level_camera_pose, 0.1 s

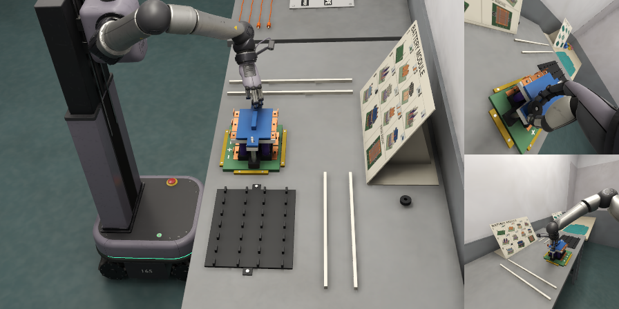R -35 1143 1500, 0 100 -2, 14 -2 -99, 27, tips 13 20 104, 20 58 105, 6 61 104, -8 36 47. Base. Camera 1263, -6 67 74, 100 9 0
R491786625500600498514498401027t500500500i500500500m500500500r500500500 B500500500

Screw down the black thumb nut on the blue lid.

R491786624499600498561499421029t499500499i500502500m500502500
